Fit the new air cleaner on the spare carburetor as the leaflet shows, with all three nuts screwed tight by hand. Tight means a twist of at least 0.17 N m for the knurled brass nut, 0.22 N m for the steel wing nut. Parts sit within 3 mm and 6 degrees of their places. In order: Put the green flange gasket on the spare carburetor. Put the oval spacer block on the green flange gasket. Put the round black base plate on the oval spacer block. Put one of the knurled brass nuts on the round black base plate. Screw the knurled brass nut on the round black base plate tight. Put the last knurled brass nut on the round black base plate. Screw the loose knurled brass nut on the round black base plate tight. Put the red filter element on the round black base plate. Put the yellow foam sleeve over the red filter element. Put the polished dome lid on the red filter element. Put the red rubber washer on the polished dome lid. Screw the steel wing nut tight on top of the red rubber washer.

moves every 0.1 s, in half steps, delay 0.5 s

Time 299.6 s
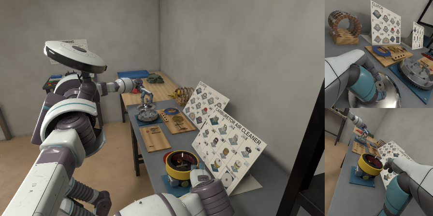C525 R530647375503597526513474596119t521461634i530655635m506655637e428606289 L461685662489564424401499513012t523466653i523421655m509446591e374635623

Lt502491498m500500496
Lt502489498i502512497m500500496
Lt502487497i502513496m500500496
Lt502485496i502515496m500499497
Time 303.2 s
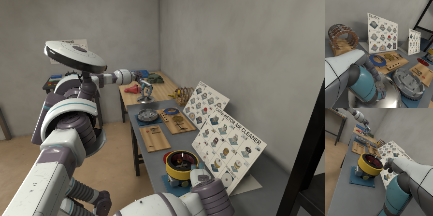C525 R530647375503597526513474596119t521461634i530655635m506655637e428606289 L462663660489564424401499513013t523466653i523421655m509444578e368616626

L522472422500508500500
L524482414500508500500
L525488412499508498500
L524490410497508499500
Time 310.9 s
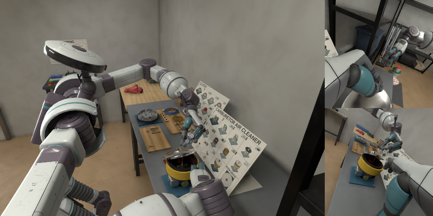C525 R530647375503597526513474596119t521461634i530655635m506655637e428606289 L525633436448564444427501569000t521449653i525436655m508444579e476586581

L486510536472522484500t500508500i498488500e470642501
L487510538472520484500t500510500i498484500e468632493
L488512535474520483500t500511500i498487499e473606486
L490516527477520484500t501512500i499489499e480592477
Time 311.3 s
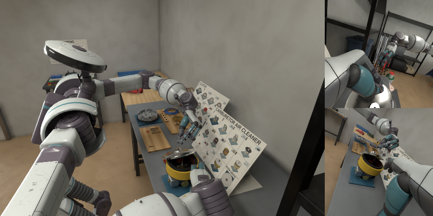C525 R530647375503597526513474596119t521461634i530655635m506655637e428606289 L522635444448561440440523576000t521453653i525435655m508445589e470611588

L495522512483514491500t500512500i499490499e487582470
L502528499i499492500e492556474
L504530491
L504530491
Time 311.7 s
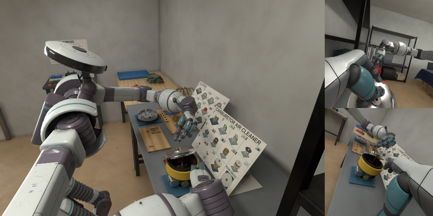C525 R530647375503597526513474596119t521461634i530655635m506655637e428606289 L519637451447557437456546577011t521463653i523419655m508445593e464637588

L503522494
L502508496
hold
hold
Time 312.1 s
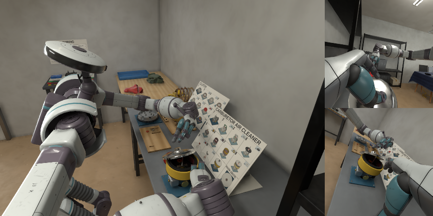C525 R530647375503597526513474596119t521461634i530655635m506655637e428606289 L518642452446554436462553576027t521474653i522409654m508445593e462649583

L497506495
L497514490
L500516488
L504514491
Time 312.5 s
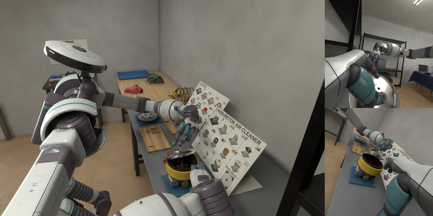C525 R530647375503597526513474596119t521461634i530655635m506655637e428606289 L519645451445554436463553576027t521475653i522409655m508445593e462651581

L503510494
L501508495
L500506496
L501506497
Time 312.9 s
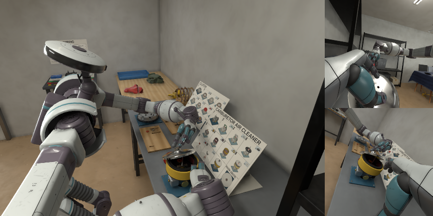C525 R530647375503597526513474596119t521461634i530655635m506655637e428606289 L518647449445554436463553576027t521475653i522409655m508445593e462652580

hold
hold
L501504497
L502506496t500497500i500501500
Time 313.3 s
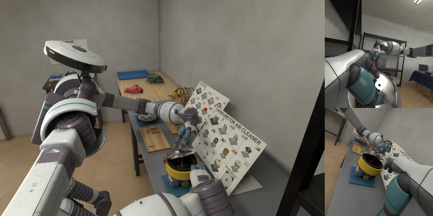C525 R530647375503597526513474596119t521461634i530655635m506655637e428606289 L519649448445554436463553576027t521475653i522409655m508445593e462654579

Lt499494500i500504500
Lt499494500
Lt499494500i500505500
Lt498495500i500505500
Lt498495500i500505500
Lt498494500i500506500
L501506497500500500500t497502499i499501499
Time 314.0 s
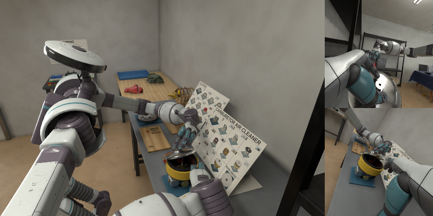C525 R530647375503597526513474596119t521461634i530655635m506655637e428606289 L519649448445554436463553576025t523473654i523410655m508445593e463654579

L501506497497504506500t497504499i499499499
L503508498495510512500t496505499e509510483
L505508497493512516500t497505499i499498500
L505508497493510516500t497503499e506526471
L502506499496506509500e501522478
L501504497
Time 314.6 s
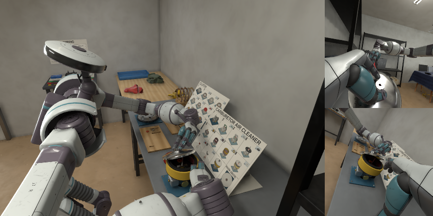C525 R530647375503597526513474596119t521461634i530655635m506655637e428606289 L519649448445553436463553576020t523470654i523413655m508445593e463655578

Lt499494500i500505499m500500499
Lt500488499i501511498m500501496
Lt501482497i502517496
Lt500484497i502514497m500500496
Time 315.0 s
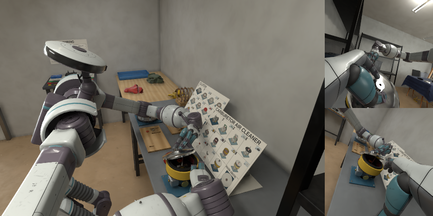C525 R530647375503597526513474596119t521461634i530655635m506655637e428606289 L519650448435543438463553576025t522474652i523411654m508445593e464659573

Lt500486497i502511498m500500496
Lm500500496
Lt499486497i501511498m500500496
Lt499485497i501512497m500500496
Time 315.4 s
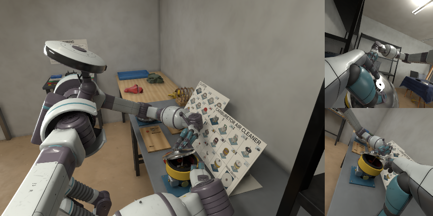C525 R530647375503597526513474596119t521461634i530655635m506655637e428606289 L519650448435543438463553576016t523468652i523418653m509446590e464659573

Li501513497m500500496
hold
Lt500484496m500499497
hold
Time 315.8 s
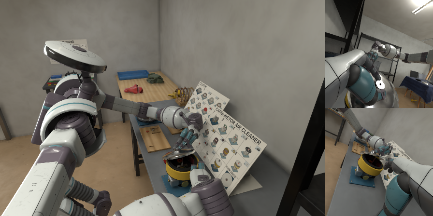C525 R530647375503597526513474596119t521461634i530655635m506655637e428606289 L519650448435543438463553576012t524466652i524421653m509446585e464659573

hold
L498500501
L498496501
L498490501505500504500t500487497i502511497m500499499
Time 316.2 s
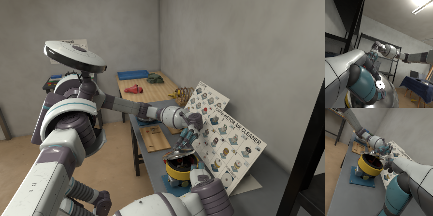C525 R530647375503597526513474596119t521461634i530655635m506655637e428606289 L519650448435543438463553576012t523466653i523421654m509445580e464659573

L499484498510500506500t500493498i501506498
L501478495516500507500t501491498i501508498
L504478491519500510500t501489497i501510497
L505478488522500510500t502487497i502512497
L505478488522500510500t502485496i502513496
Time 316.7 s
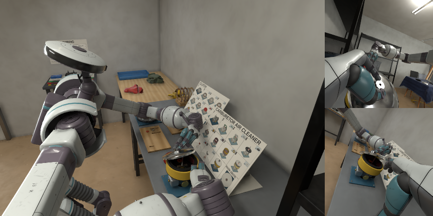C525 R530647375503597526513474596119t521461634i530655635m506655637e428606289 L519649448434543439462551577012t522465653i523420654m509445579e465658573

L505478488522500510500t502485496i502514496e529440502
L505480488522500510500t502483496i502516496e528438500
L505482485522498510500i502515496e528442496
L506484483522498510500e527446491
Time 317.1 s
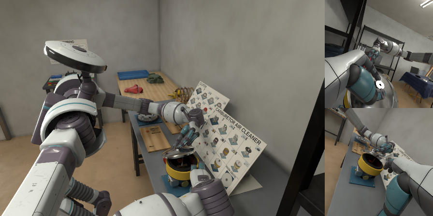C525 R530647375503597526513474596119t521461634i530655635m506655637e428606289 L520645447431547445459538583013t522465653i523420654m509444578e469649575

L508486482522500510500e529446486
L508484482521500509500e527446482
L507488480518500508500e524452481
L507490480516500507500e523462480
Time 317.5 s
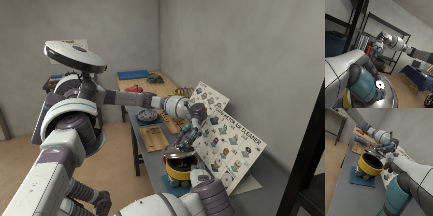C525 R530647375503597526513474596119t521461634i530655635m506655637e428606289 L521641444427549453457520588012t522465653i523420654m509444578e475636574

L509494479509500504500
L510494478
L508498477
L506498478
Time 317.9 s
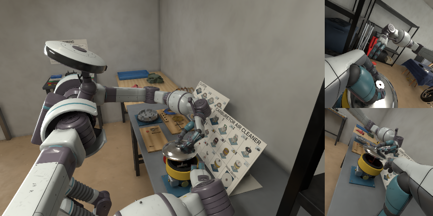C525 R530647375503597526513474596119t521461634i530655635m506655637e428606289 L522638441423550460456503590012t522465653i523420654m509444578e481625571

L505498488
hold
L500500500
hold
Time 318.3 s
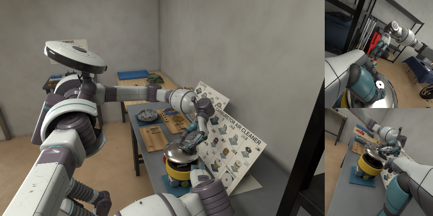C525 R530647375503597526513474596119t521461634i530655635m506655637e428607289 L524637436422550463456498590012t522465653i523420654m509444578e484623566

L500500500
L504506502499500503500
L505512504499500505500
L505516504499500505500t503484496i502516495
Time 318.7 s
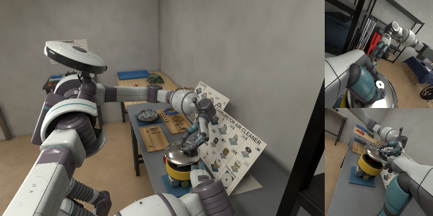C525 R530647375503597526513474596119t521461634i530655635m506655637e428607289 L525637434422550462456499590012t522465653i523420654m509444578e485623565

L502514503
L501512502e498502501
L500512500e498500501
L500512500e498504501
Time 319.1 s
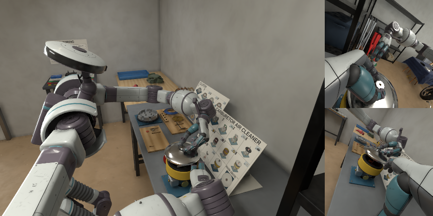C525 R530647375503597526513474596119t521461634i530655635m506655637e428607289 L525638435421549462456498590012t522465653i523420654m509444578e485624564

L500514500e497508499
L500512500e499506498
L500510500e498504501
L500508500
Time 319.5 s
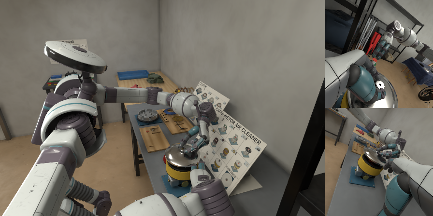C525 R530647375503597526513474596119t521461634i530655635m506655637e428606289 L525641435421547462456498590012t523465653i523420654m509444578e485626564

hold
hold
hold
L500506500
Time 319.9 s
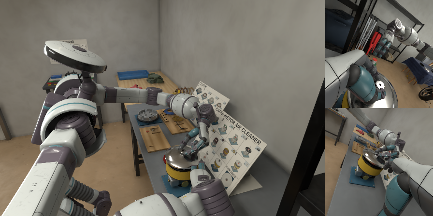C525 R530647375503597526513474596119t521461634i530655635m506655637e428606289 L525644435421548462456498590012t523465653i523420654m509444578e484627564

L500514500
L500516500498500501500
L500514500
L500514500
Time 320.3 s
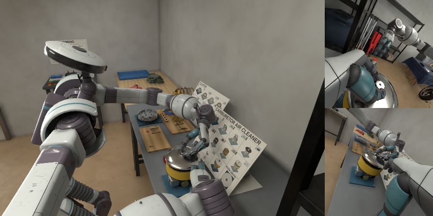C525 R530647375503597526513474596119t521461634i530655635m506655637e428606289 L525644435421548462456498590012t523465653i523420654m509444578e484627564

L500514500499500498500
L500510500
L500508500
hold
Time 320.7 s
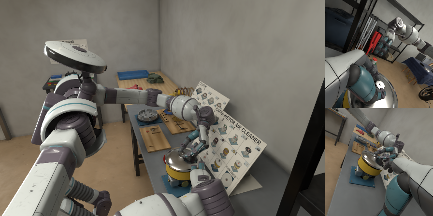C525 R530647375503597526513474596119t521461634i530655635m506655637e428606289 L525648435420547462456498590012t523465653i523420654m509444578e484630564

hold
hold
Lt502488497i502512497
L500496500t501496499i501504499
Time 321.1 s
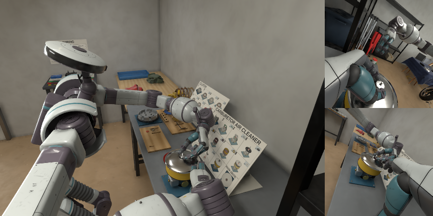C525 R530647375503597526513474596119t521461634i530655635m506655637e428606289 L525650435421547462456499590012t523465653i523420654m509444578e483632564

L501484502t500501500i500499500
L501472502e503478505
L500464504502498492500t500501500
L499464510505498481500t499503500i499497500m500501504
L495464515507498473500t499507500i499492500m500502508
L493464516510498469500t499508500i499490500m500502509
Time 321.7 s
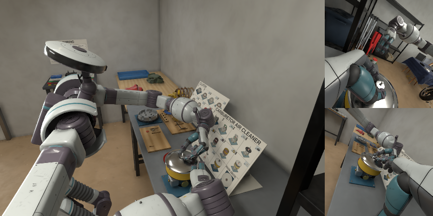C525 R530647375503597526513474596119t521461634i530655635m506655637e428606289 L525649435421547462456499590014t523466653i523419654m509444578e484631564

L491466517510498466500m500503506e489436537
L492470514510498469500m500500506
L496480509505498481500m500499505
hold
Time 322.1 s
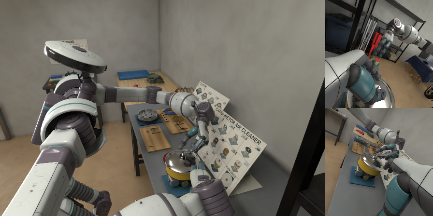C525 R530647375503597526513474596119t521461634i530655635m506655637e428606289 L525642437428558462455502589018t522469653i523416654m509445582e483623568

hold
L500500500500500500500
Lm500500501
hold
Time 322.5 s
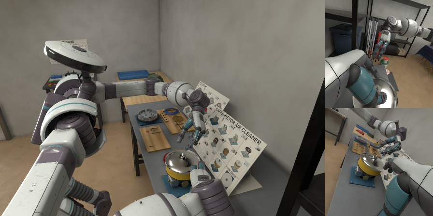C525 R530647375503597526513474596119t521461634i530655635m506655637e428606289 L524636440442574466454505589027t522475653i522409654m509447591e481612574

L500500500t500505501i499494501
Lt500516502i499482502
Lt500525502i499474501
Lt500532498i500470497
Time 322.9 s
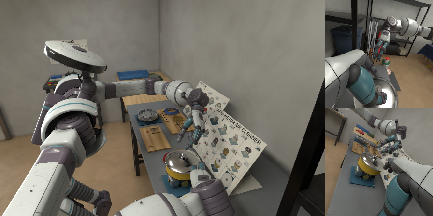C525 R530647375503597526513474596119t521461634i530655635m506655637e428606289 L525636440442574466454505589027t522475653i522409654m509446592e481612574

Lt500524496i501479496
Lt500514497
hold
Li500499500
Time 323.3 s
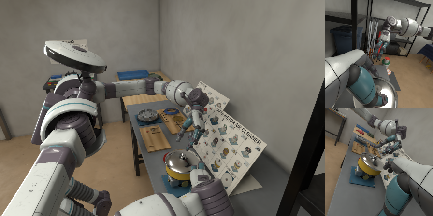C525 R530647375503597526513474596119t521461634i530655635m506655637e428606289 L525636440442574466454505589051t521490655i521391656m509446593e481612574

hold
hold
hold
L485500530505502493500t500495501i500505502
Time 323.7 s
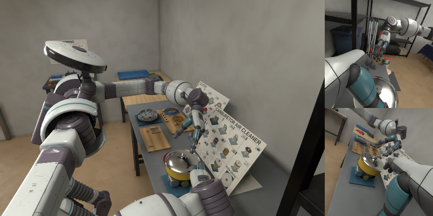C525 R530647375503597526513474596119t521461634i530655635m506655637e428606289 L525636440442574466454505589085t521514652i522371652m509446593e481612574

L467500559511504482500t500494501i500508502e466474552
L456498579512506477500t500492501i500510502e453464567
L451498586514508476500t500492500i500509500e444464572
L451500591514508476500t500491500e441466569
L451502591515510475500t500494500i500504500e433470571
L451504591516510477500t500494500i500506500e431474565
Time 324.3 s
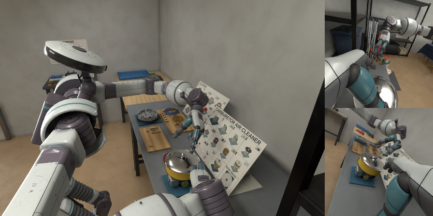C525 R530647375503597526513474596119t521461634i530655635m506655637e428606289 L523637444445577468455505589081t522511653i522373654m509446593e478609580

L451506591516508477500t500493500i500508500e426478564
L454516592513508479500t500490500i500510500e421486562
L455522591510508481500t500491498i500510494
L460530590507508484500t501490492i501511489
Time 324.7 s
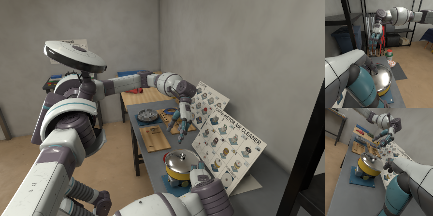C525 R530647375503597526513474596119t521461634i530655635m506655637e428606289 L513637463459589479461504592065t522500653i522384654m509446593e464602595

L464536590506508487500t502489484i502510484e412518551
L466540589505508488500t502490482i502509486e406516550
L465542587505506488500t501493488i502508492e403516545
L463542588505506488500t500493495i501509497e400518539
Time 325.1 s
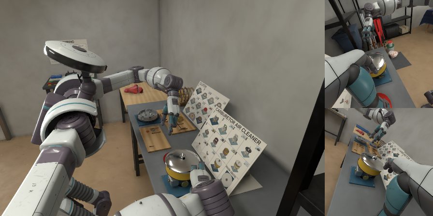C525 R530647375503597526513474596119t521461634i530655635m506655637e428606289 L503640483475596490467501594051t522491653i522394654m509446593e446600609

L464540590505506488500t500492499i501506500e397514534
L466544589505506488500t500495501i500501500e398514527
L465542587506506487500t501498498i501504498m500500498e397508523
L465544587506506487500t500502500i500502500m500499500e395506519
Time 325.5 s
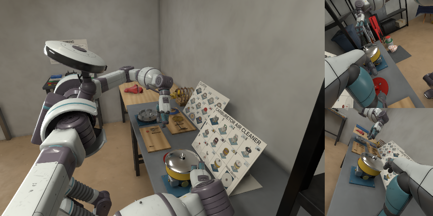C525 R530647375503597526513474596119t521461634i530655635m506655637e428607289 L495648503486599494472502596030t524477636i524409637m509446593e426604620

L465544587504506486500t500498499e398506511
L467542586504506486500t500497500m500500501
L468546581505506488500t500493498i501506498m500501498
L475554565505504493500t500499500i500500499m500501500
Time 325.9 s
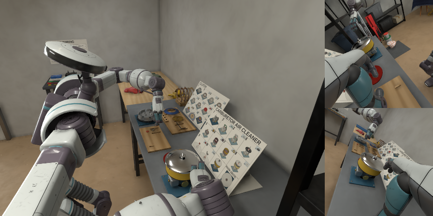C525 R530647375503597526513474596119t521461634i530655635m506655637e428606289 L487657522496600497476501597019t524470634i525415635m509446593e402607626

L483560547502502496500t500500501i500499500
L493558532t500501501
L497550523
L497530511
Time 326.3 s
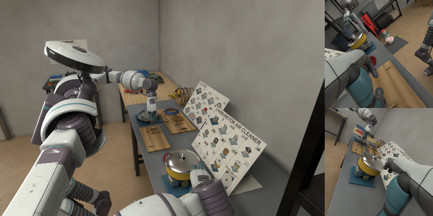C525 R530647375503597526513474596119t521461634i530655635m506655637e428607289 L480666541506600500481501598017t524468633i526417635m509445593e380608628

hold
hold
hold
L493514500
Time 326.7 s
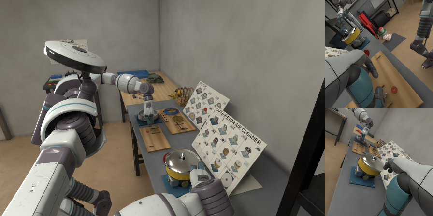C525 R530647375503597526513474596119t521461634i530655635m506655637e428607289 L477679551509600501482500598015t524467633i526417635m509446593e373610628

L485530502
L480536502
L483532503
L489528502
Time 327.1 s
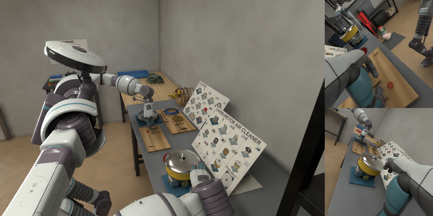C525 R530647375503597526513474596119t521461634i530655635m506655637e428607289 L476681552509600501482500598015t524467633i526417635m509446593e373610627

L497522499e504496500
L500516500e503496501
L500510500
hold
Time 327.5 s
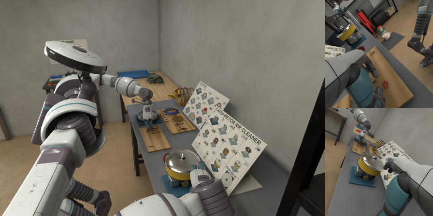C525 R530647375503597526513474596119t521461634i530655635m506655637e428607289 L473687552509600502482500598015t524467633i526417635m509446593e370611627

L500504500
Li500499501
hold
hold
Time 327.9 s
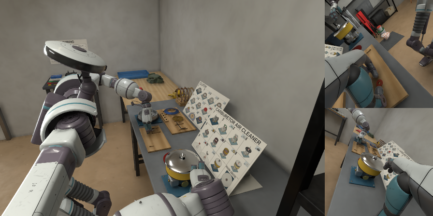C525 R530647375503597526513474596119t521461634i530655635m506655637e428606289 L472691552509600501482500598015t524467633i526417635m509446593e371611627

L499504503498500501500i499498502
L499504503496500500500t500498500i500500501
Lt500495500i500504501
hold
Li501504501
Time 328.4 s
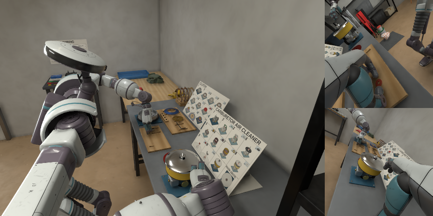C525 R530647375503597526513474596119t521461634i530655635m506655637e428606289 L472692552509600501482500598014t524467633i526418634m509446593e371611627

Lt500498500i501504501
Li501504501
Lt500498500i500504500
Lt500497500i500504501
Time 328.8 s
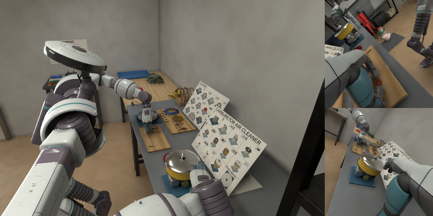C525 R530647375503597526513474596119t521461634i530655635m506655637e428606289 L472692552509600499482503598010t524463633i526420635m509446593e370611627

Lt500497500i500504501
Lt500501500i500500501
Lt500498498i500501499m500500498
Lt500497498i500502498m500501496
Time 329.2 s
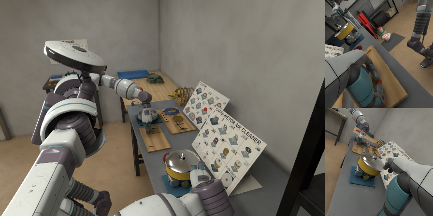C525 R530647375503597526513474596119t521461634i530655635m506655637e428606289 L472692552509600499482502598005t525461633i527425635m509446593e370611627

Lt500496499i500503499
L499500503m500500496
L500494500m500500496
L500488500m500500496
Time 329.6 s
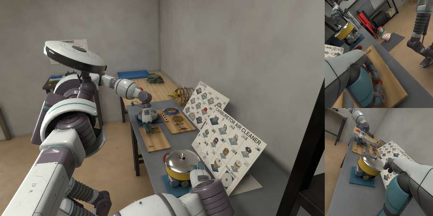C525 R530647375503597526513474596119t521461634i530655635m506655637e428606289 L472691552509600499482502598004t524461633i527426635m509446592e370611627

L500478500m500500496
L500472500
L500464500t500497498m500499497
L500462500
